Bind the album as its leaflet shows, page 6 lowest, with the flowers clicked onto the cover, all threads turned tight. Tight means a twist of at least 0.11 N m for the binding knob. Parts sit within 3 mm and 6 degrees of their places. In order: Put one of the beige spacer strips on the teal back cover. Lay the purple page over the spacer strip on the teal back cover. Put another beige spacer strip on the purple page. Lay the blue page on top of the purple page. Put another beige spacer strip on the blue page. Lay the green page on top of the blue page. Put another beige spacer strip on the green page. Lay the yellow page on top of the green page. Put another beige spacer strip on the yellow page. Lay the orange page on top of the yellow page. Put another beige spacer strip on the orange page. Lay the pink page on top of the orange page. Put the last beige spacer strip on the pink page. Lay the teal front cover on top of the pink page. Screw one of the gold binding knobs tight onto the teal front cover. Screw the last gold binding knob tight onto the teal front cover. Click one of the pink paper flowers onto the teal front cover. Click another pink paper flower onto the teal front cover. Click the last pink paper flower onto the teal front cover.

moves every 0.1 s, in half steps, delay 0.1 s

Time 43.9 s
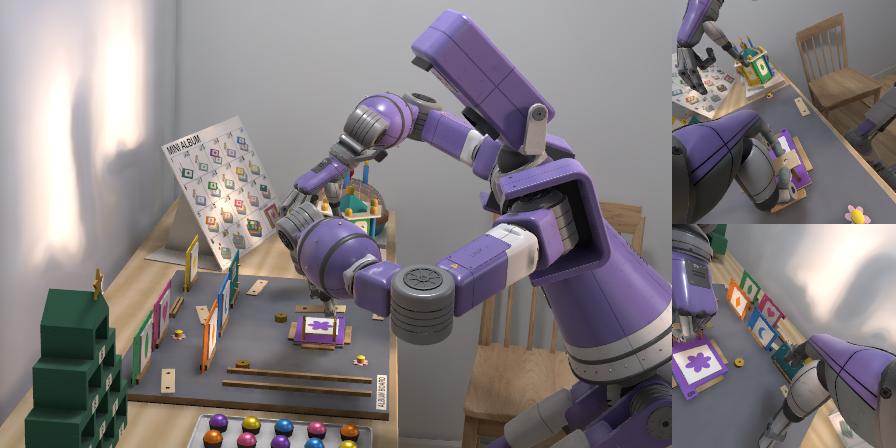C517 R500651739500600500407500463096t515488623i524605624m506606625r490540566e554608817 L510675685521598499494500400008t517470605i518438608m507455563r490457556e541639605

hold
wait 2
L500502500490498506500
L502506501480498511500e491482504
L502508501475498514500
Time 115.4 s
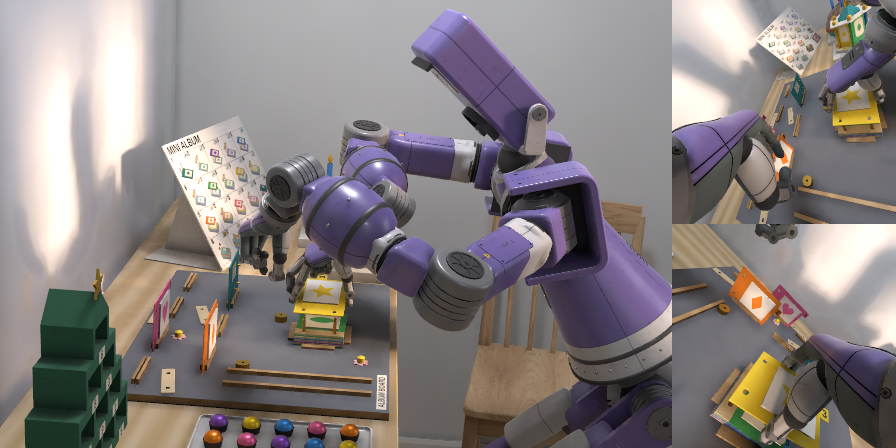C517 R505672695496599516400495503087t515495625i523598627m506596626r490543556e523614760 L481648651500600499553499415006t518469607i518437608m507457574r490460566e550628595

R502514501
R501510498
R501510498
R501508498
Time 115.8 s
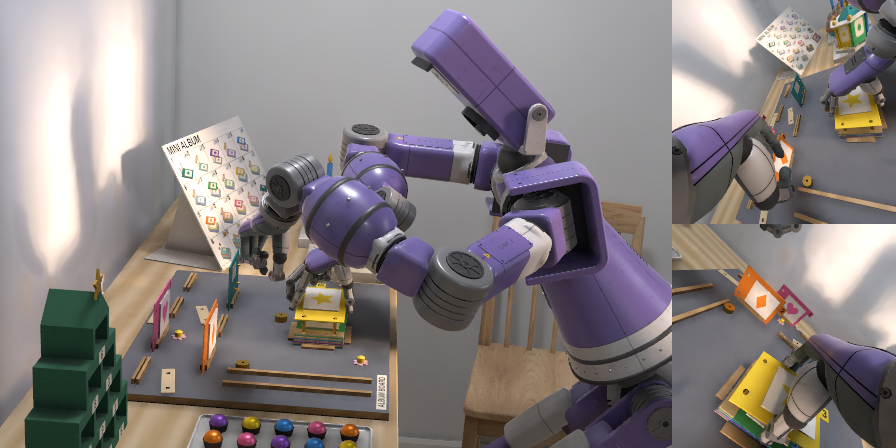C517 R505676695495599513400495501087t515495625i523598627m506596626r490543556e523617763 L481648651500600499553499415006t518469607i518437608m507457574r490460566e550628595

R500506500
R499504502
hold
R501504504496500501500
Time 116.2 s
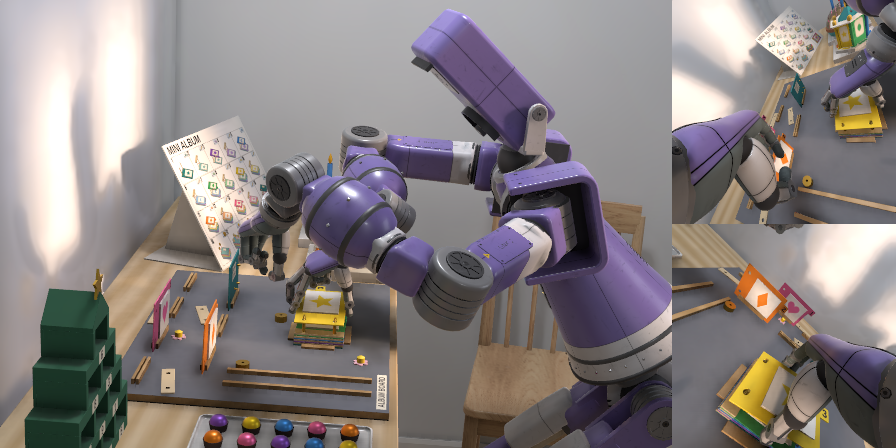C517 R505677695495599513400495501087t514495624i523598627m506596626r490543556e523618763 L481648651500600499553499415006t518469607i518437608m507457574r490460566e550628595

R501508504489500501500
R501510504483500502500
R499510502483500502500
hold
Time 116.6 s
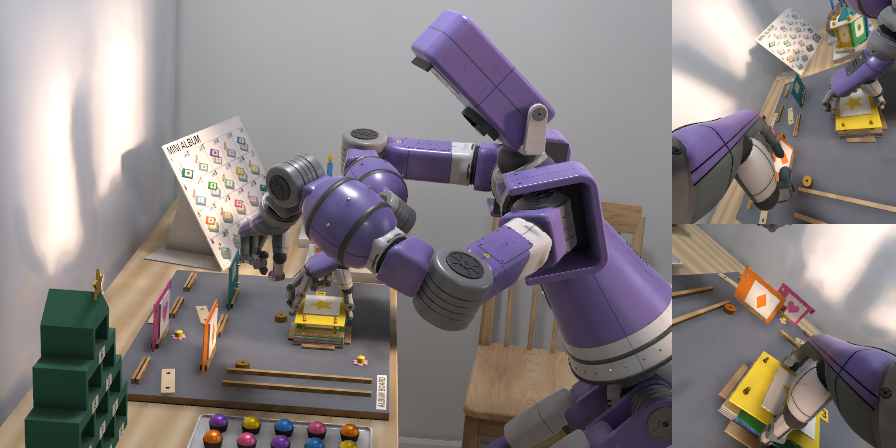C517 R505678695494600504400494502087t514495624i523598627m506596626r490543556e523620767 L481648651500600499553499415006t518469607i518437608m507457574r490460566e550628595

R500502500496500499500
hold
hold
R500508500499500502500
